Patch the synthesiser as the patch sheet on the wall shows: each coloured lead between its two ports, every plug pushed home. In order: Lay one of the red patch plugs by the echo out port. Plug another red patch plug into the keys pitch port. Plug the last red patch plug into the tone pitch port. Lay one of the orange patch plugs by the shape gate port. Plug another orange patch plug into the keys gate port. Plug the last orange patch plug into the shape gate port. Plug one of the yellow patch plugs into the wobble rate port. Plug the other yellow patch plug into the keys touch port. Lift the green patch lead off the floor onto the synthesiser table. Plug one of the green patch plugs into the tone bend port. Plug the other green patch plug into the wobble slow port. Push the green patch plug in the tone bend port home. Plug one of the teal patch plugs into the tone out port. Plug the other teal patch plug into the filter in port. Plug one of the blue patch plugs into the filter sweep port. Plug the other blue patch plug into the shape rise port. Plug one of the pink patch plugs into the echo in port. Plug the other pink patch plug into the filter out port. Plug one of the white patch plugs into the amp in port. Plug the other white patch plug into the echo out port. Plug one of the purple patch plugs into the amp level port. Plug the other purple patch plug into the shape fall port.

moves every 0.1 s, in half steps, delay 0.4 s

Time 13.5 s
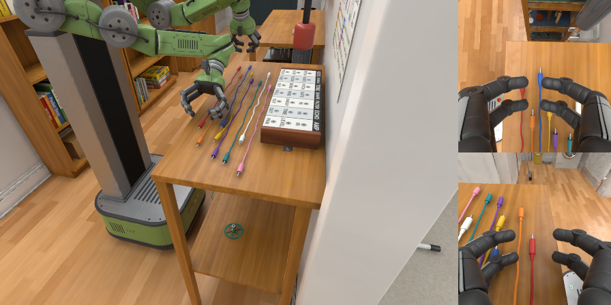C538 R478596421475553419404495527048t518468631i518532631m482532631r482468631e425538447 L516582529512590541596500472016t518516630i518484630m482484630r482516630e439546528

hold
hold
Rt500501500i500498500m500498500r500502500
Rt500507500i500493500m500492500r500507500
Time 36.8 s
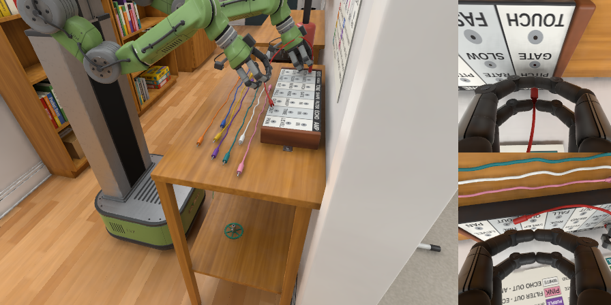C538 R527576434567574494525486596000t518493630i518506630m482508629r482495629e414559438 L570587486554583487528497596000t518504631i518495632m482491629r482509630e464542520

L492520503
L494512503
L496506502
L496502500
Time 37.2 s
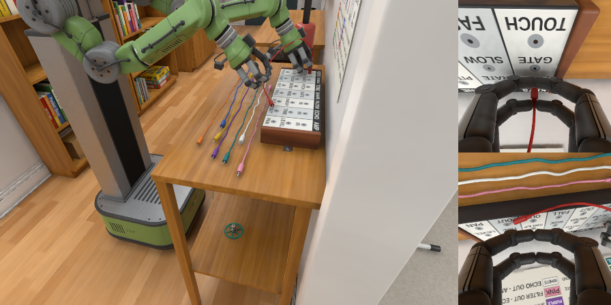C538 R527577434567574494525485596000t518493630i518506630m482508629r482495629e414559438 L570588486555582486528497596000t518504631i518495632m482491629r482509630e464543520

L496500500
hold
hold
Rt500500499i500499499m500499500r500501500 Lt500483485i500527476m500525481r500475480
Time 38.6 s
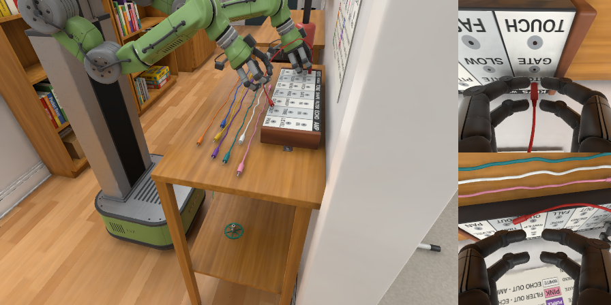C538 R527577434567574494525486596020t518482630i518517631m482515631r482484631e414559438 L570588486553584487528497596014t518516631i518486630m482484630r482516630e464542520

R460486424496482519500t500501500i500499500 L465474510
R456484412494478521500 L447474514
R454484406494476523500 L430474518
R453484404494478523500 L422478519498498502500
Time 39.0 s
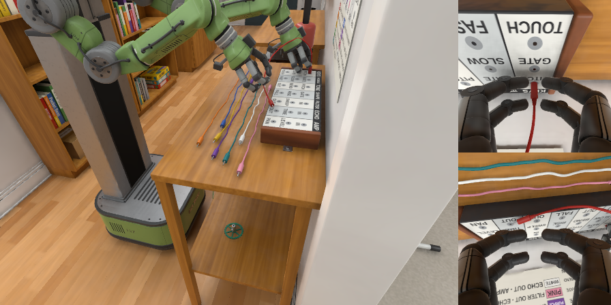C538 R525576431565576494523487596018t518483630i518517631m482516630r482484631e414559437 L569587487553584487528497596016t518516631i518485630m482484631r482516631e463542520

R453482404493478525500 L423480512497494506500
R453484404493476525500 L435480495492488517500
R455484404493476525500 L455482471487480528500
R456484406493478525500 L476484448480472536500
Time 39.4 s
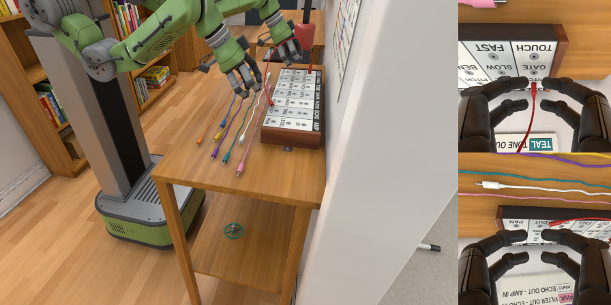C538 R516574413553585501509493599016t518484630i518516631m482516630r482484631e417555432 L558582490553584487528497596016t518516631i518485630m482484631r482516631e453544523

R458484408492478523500 L491482433475466543500
R461486418494480521500 L500478426473462547500
R467486433496484519500 L502478423471460549500
R477490456495490513500 L502478425471462549500
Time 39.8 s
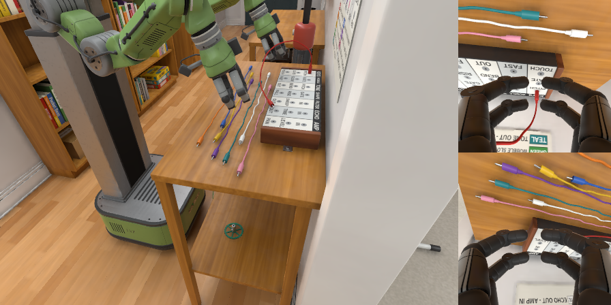C538 R506571393538592505492498600016t518484630i518516631m482516630r482484631e423548424 L544578488545588486519506598016t518516631i518485630m482484631r482516631e447542525

R490494483 L502478427471462547500
L502478429471460547500
L501482432471460547500
R498498502 L495484432469462548500
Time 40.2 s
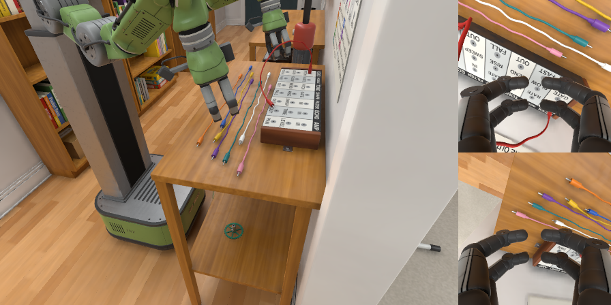C538 R497568375523597506478499598016t518484630i518516631m482516630r482484631e428538415 L543575472519595477486526596016t518516631i518484630m482484631r482516631e462530517

L483490435469462546500
L473498439471460545500
L467502441471460547500
L464506446471460547500
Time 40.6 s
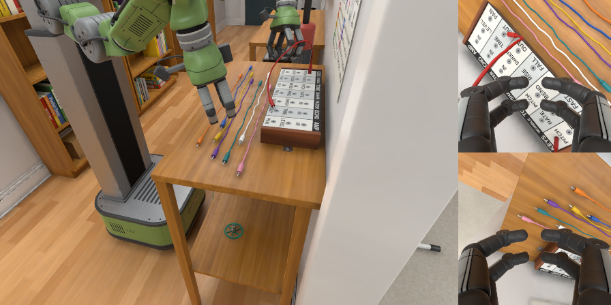C538 R496568372520598505476500597016t518484630i518516631m482516630r482484631e428537414 L543571456494591460449532580016t518516631i518484630m482484631r482516631e475519512

L464508450471462545500
L467508455472466541500
L474506465477472533500
L481504476486482522500
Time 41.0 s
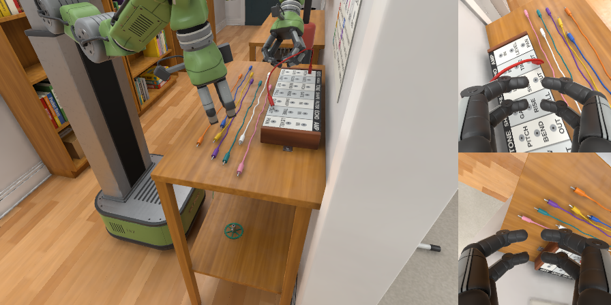C538 R496568372520598505476500597016t518484630i518516631m482516630r482484631e428537414 L538569441480576438419523554016t518516631i518484630m482484631r482516631e479516511

L491502491493492509500
hold
hold
hold
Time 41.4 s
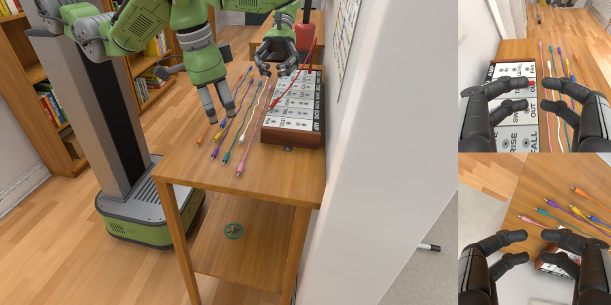C538 R496568372520598505476500597016t518484630i518516631m482516630r482484631e428537414 L531570431477556420404503529016t518516631i518484630m482484631r482516631e475521511

hold
hold
hold
R498498504
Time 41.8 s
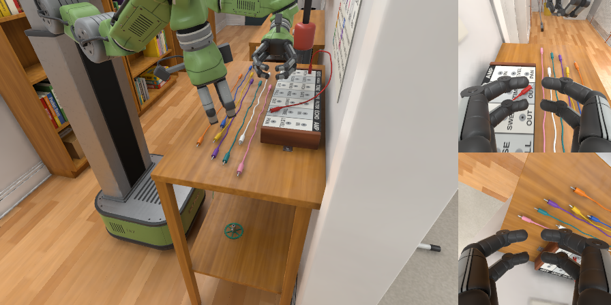C538 R496568372520598505476500597016t518484630i518516631m482516630r482484631e428537414 L530571429478553418403500526016t518516631i518484630m482484631r482516631e474522512

hold
R498498502
hold
L496500502502502500500t500503500i500497500m500497500r500503500
L496502496507510493500t500504500i500495500m500496500r500504500e511498489
L495506489516520484500t500504500m500496500r500504500
L496508480523530475500
L493512477529538469500
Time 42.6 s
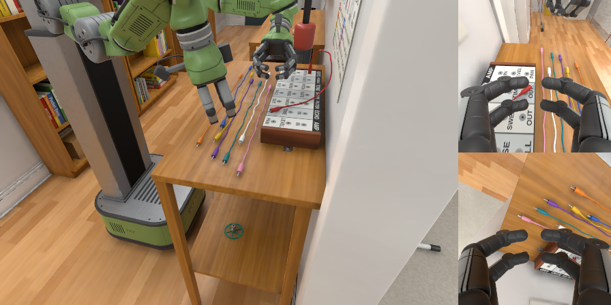C538 R496568373520598505476500597016t518484630i518516631m482516630r482484631e428537414 L530571429478553418403500526016t518516631i518484630m482484631r482516631e474522512

L493514475533542466500
L493514475534544464500
L493514477534544464500
L494516479534544464500
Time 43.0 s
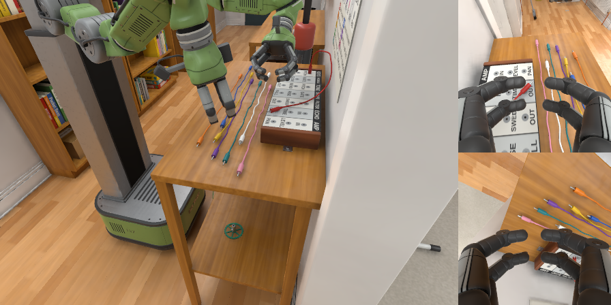C538 R496568373520598505476500597016t518484630i518516631m482516630r482484631e428537414 L529573427473564428408507540024t518520631i518480630m482480631r482520631e478520507

L494516481534544464500
L494516481534542464500
L494518483532540464500
L496522484531538468500
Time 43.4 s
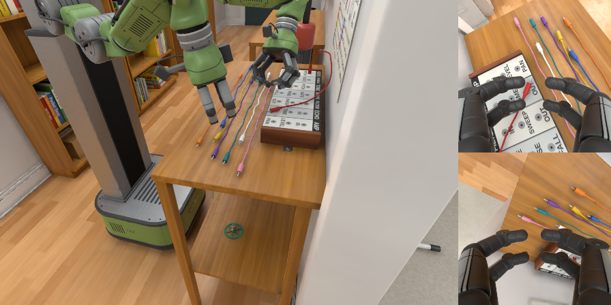C538 R496568372520598505476500597016t518484630i518516631m482516630r482484631e428537414 L528577422473585455430515570025t518520631i518480630m482480631r482520631e482513494

L497528488523530475500
L497532492516520482500
L498538498509510489500
L498536500503504494500
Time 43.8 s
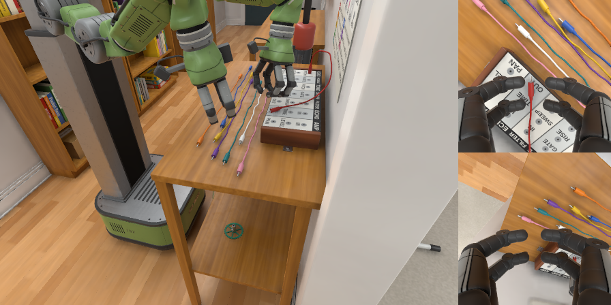C538 R496568372520598505476500597016t518484630i518516631m482516630r482484631e428537414 L528582418487598485459509591025t518520631i518480630m482480631r482520631e480510481

L498530502
L498518502
L496508504
hold
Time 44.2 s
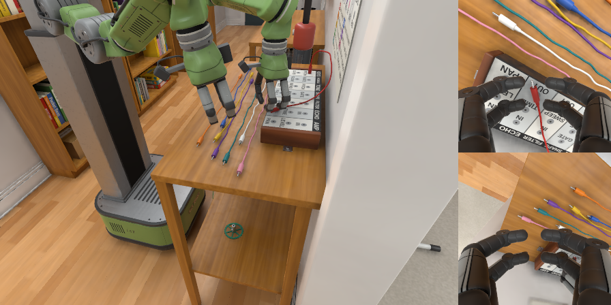C538 R496568372520598505476500597016t518484630i518516631m482516630r482484631e428537414 L528589416499600500476500597025t518520631i518480630m482480631r482520631e478510474

hold
Lt500496500i500502500m500503500r500497500
Lt500493500i500505500m500505500r500495500
Lt500494500
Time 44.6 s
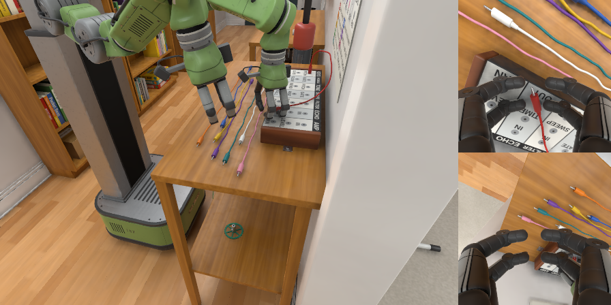C538 R496568372520598505476500597016t518484630i518516631m482516630r482484631e428537414 L528594416501600500476500597025t518520631i518480630m482480630r482520631e479511473

Li500504500m500505500r500495500
Lt500498500i500504501m500505501r500495501
Lt500498500i500504501
Lt500497499i500504500m500505500r500495500
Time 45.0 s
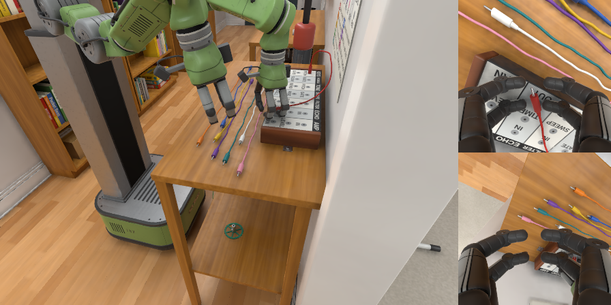C538 R496568372520598505476500597016t518484630i518516631m482516630r482484631e428537414 L528594416501600500476500597020t518517631i518481630m482482630r482518630e478511473

Lt500496500i500505500m500500499r500500499
Lt500496500i500505500
Lt500497500i500505500r500501500
Lt500496500i500505500
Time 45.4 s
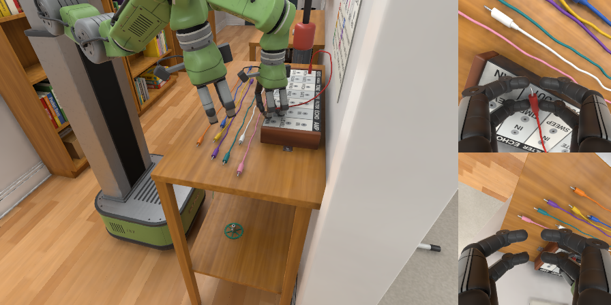C538 R496568372520598505476500597016t518484630i518516631m482516630r482484631e428537414 L528593416501600500476500597011t518513631i518486631m482487631r482513631e478511473

Lt500496500m500500501
Lt500496500i500503500
Lt500500498i500503498m500503499r500497499
hold
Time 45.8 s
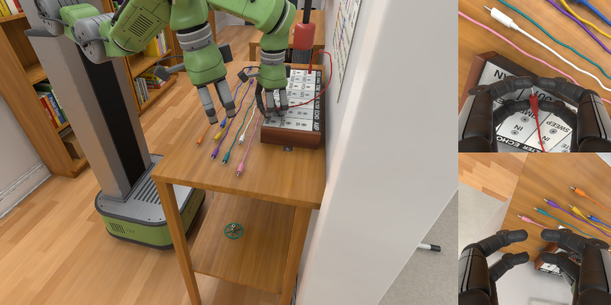C538 R496568372520598505476500597016t518484630i518516631m482516630r482484631e428537414 L528594416501600500476500597001t518509631i518492630m482487630r482513630e478511473

Lt500499498i500504498m500504498r500495498
Lm500504499r500496499
hold
hold
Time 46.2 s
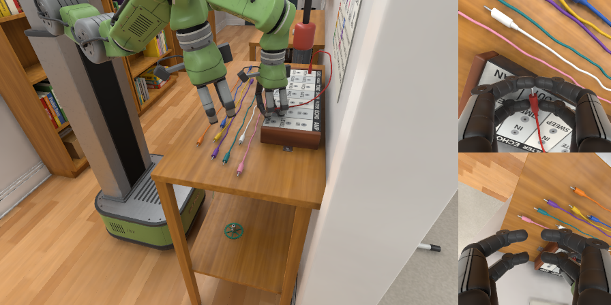C538 R496568372520598505476500597016t518484630i518516631m482516630r482484631e428537414 L528594416501600500476500597000t518506631i518494631m482487631r482513630e478511473

hold
hold
hold
L498498504
L498492504
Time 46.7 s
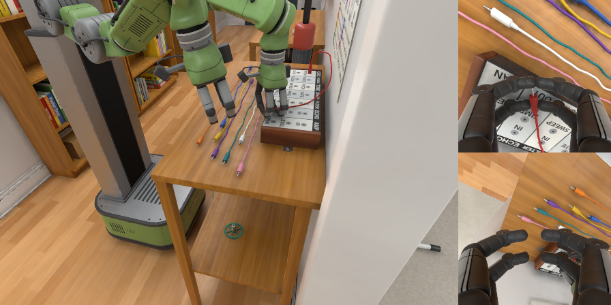C538 R496568372520598505476500597016t518484630i518516631m482516630r482484631e428537414 L528594416501600500476500597000t518507630i518495630m482488630r482512630e478511473

Re502498498 L496484504e497516506
L496480504
L496482504
L498486504
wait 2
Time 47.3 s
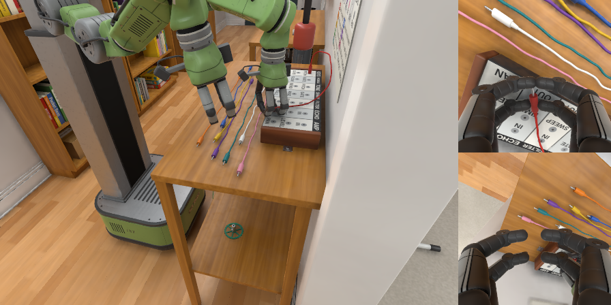C538 R496568372520598505476500597016t518484630i518516631m482516630r482484631e428537414 L528592416501600500476500597000t518507630i518495630m482488630r482512631e478513474

hold
L485486512500504500500t500499499
L476476523500508502500e477532525
L474476541502516502500i500502498
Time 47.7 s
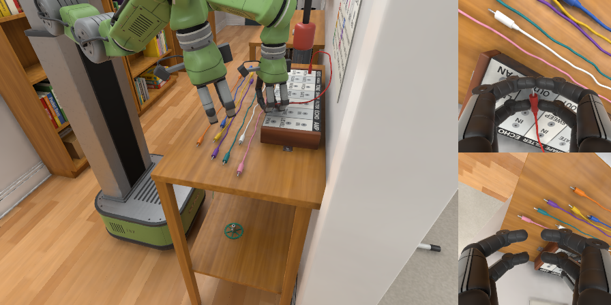C538 R496568373520598505476500597016t518484630i518516631m482516630r482484631e428537414 L528590416501600500476500597000t518507630i518495630m482488631r482512631e478513474

L482478554502522504500i500502499
L489488568505530506500
L498496573507536505500
L502500576507538505500
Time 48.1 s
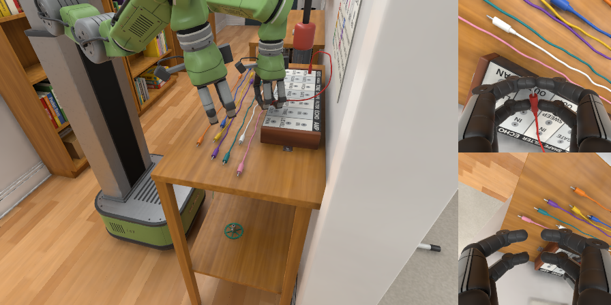C538 R496568372520598505476500597016t518484630i518516631m482516630r482484631e428537414 L526588418500600500479500598000t518508630i518495630m482488631r482512631e475517477

L504498576507540505500
L504498576507540505500
L504500576507540505500
L506500576507538505500
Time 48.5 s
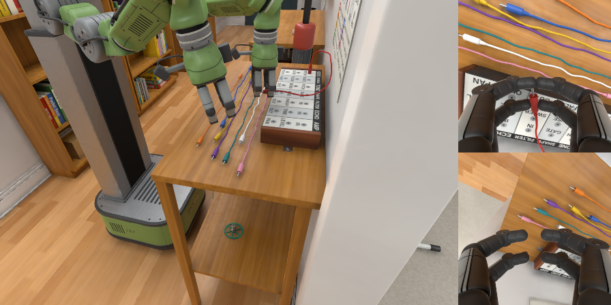C538 R496568373520598505476500597016t518484630i518516631m482516630r482484631e428537414 L524585431498600503500497600000t518508630i518495630m482488631r482512631e471524486

Re502498500 L506498576507538505500e497522530
L506498576507540505500
L506500576507538505500
L506498574507538505500
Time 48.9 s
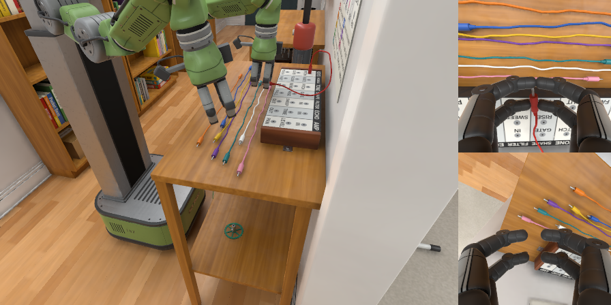C538 R496568372520598505476500597016t518484630i518516631m482516630r482484631e428537414 L525585447497600507529494595000t518508630i518495630m482488631r482512631e470529494

L506498574507538505500
L508498574506538503500
L508500574506538503500e493506527
L508498572507538505500e493500527
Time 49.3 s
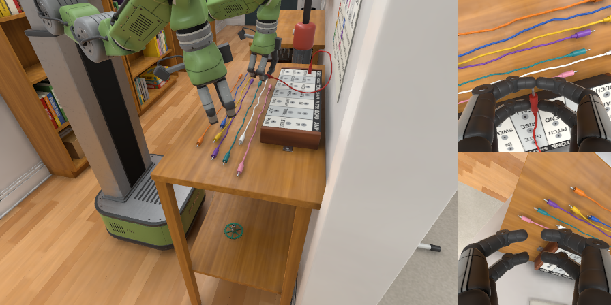C538 R496568372520598505476500597016t518484630i518516631m482516630r482484631e428537414 L527585463496599512556492583000t518508630i518495630m482488631r482512631e468533502

Re502500500 L508498572507538505500t500498499e491500525
L508500572506538503500e491508525
L508498572506538503500e491514525
L508498570506538503500e493512525
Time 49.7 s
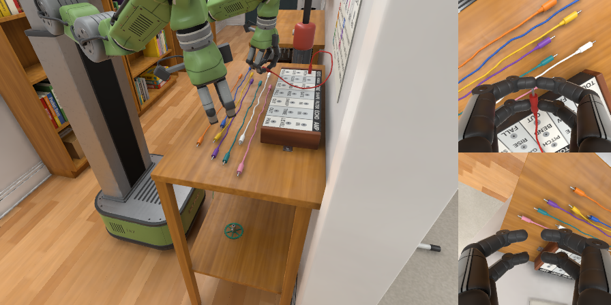C538 R496568372520598505476500597016t518484630i518516631m482516630r482484631e428536414 L529584479497598517577491563000t518508630i518495630m482488631r482512631e466536508

L508498570506538503500e492512523
L510498569506538503500e492514523
L510498569507538505500
L509498567507538505500
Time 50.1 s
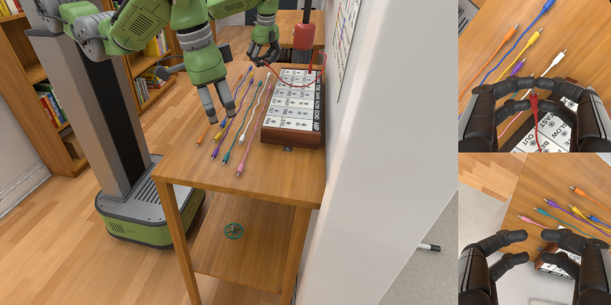C538 R496568373520598505476500597016t518484630i518516631m482516630r482484631e428536414 L531584494500598522592492538000t518507630i518495630m482488631r482512631e463538515

L509498567506540503500
L507500568506540503500
L507500566506538503500
L506500560504534504500
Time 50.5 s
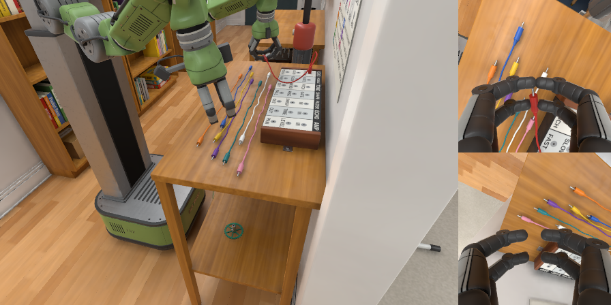C538 R496568373520598505476500597016t518484630i518516631m482516630r482484631e428537414 L534584509503597525599494510000t518507630i518495630m482488631r482512631e461541520

L507504549504528504500
L504510536504520502500t500499499
L502516522502512500500
L499522510502506500500
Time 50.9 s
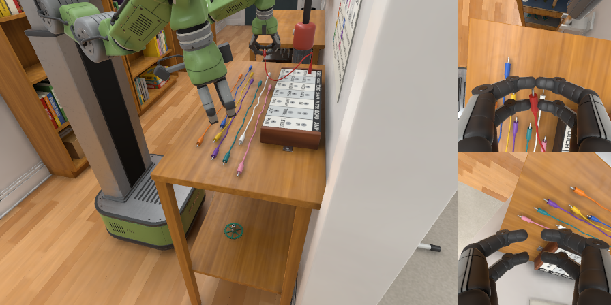C538 R496568373520598505476500597016t518484630i518516631m482516630r482484631e428537414 L536584524508596528598497480000t518507630i518495630m482488631r482512631e459546525

L498524502
L498526500
L498526500
L498526500
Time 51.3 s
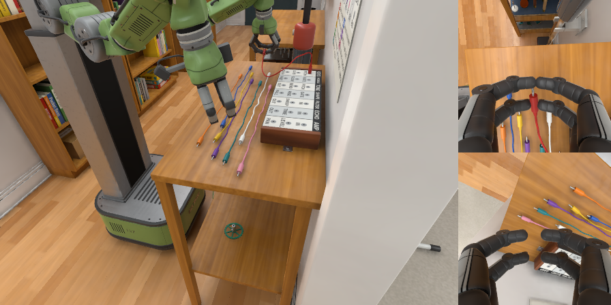C538 R496568373520598505476500597016t518484630i518516631m482516630r482484631e428537414 L537587532511595528594500465000t518508630i518495630m482488631r482512631e458549527

L498526500
L498524500
L498526500
L498524500
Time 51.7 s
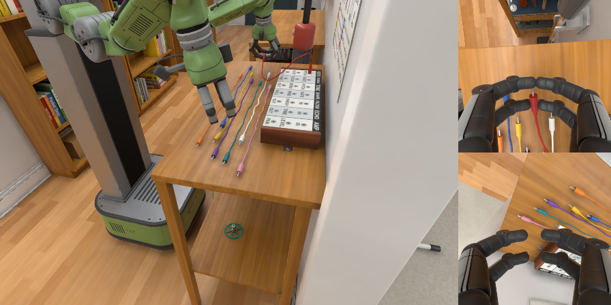C538 R496568373520598505476500597016t518484630i518516631m482516630r482484631e428537414 L538592532511595529593500464000t518508630i518495630m482488631r482512631e457551527

Re502498500 L498524500t500498499e500514500
L498518500
L498514500
L500506500
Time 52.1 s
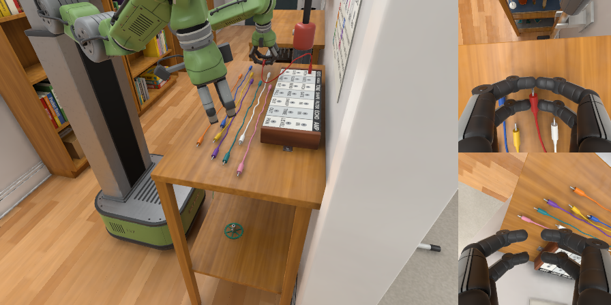C538 R496568373520598505476500597016t518484630i518516631m482516630r482484631e428537414 L538598532511595529593500464000t518508630i518495630m482488631r482512631e456553527

hold
hold
hold
hold
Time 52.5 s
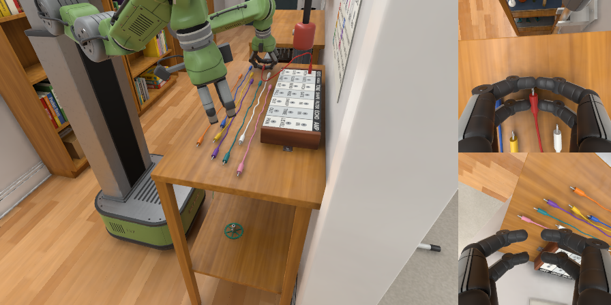C538 R496568373520598505476500597016t518484630i518516631m482516630r482484631e428536414 L537602532511595529593500464000t518508630i518495630m482488631r482512631e455555528

hold
Lt500501500i500499500m500501499r500499499
L498500502t500506501i500492501m500498500r500502500
Lt500509501i500489500m500495500r500504500
Lt500508500i500490500r500505500
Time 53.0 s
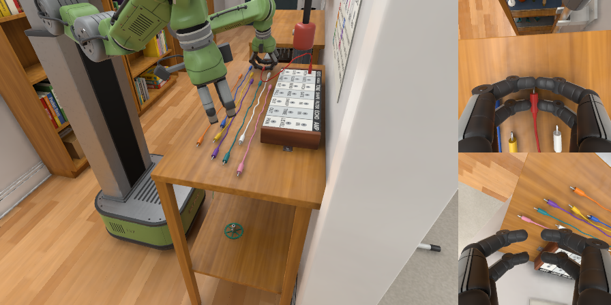C538 R496568373520598505476500597016t518484630i518516631m482516630r482484631e428536414 L538603532511595529593500464000t518508630i518495630m482488630r482512631e455555528

hold
Lt500501500i500498500r500502500
hold
hold
hold
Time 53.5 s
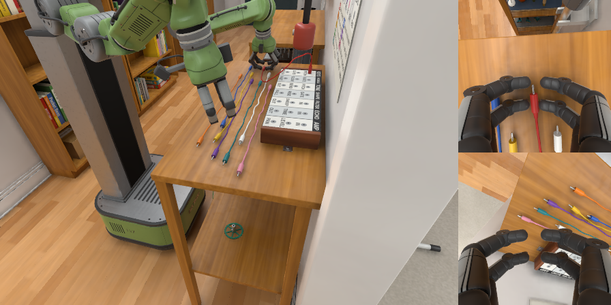C538 R496568373520598505476500597016t518484630i518516631m482516630r482484631e428536414 L538603532511595529593500464014t518516631i518486630m482485630r482515630e455555528

L498498500
L498490500
L498480500502500500500
L498470498508500497500
L497464494515500494500
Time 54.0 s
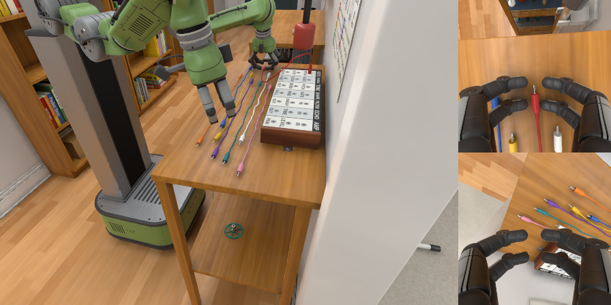C538 R496568373520598505476500597016t518484630i518516631m482516630r482484631e428536414 L538603532511595529593500464017t518517631i518483630m482483631r482517630e455555528

L495464490527500489500
L493464489537500486500
L492464485543500485500
L492464485544500483500
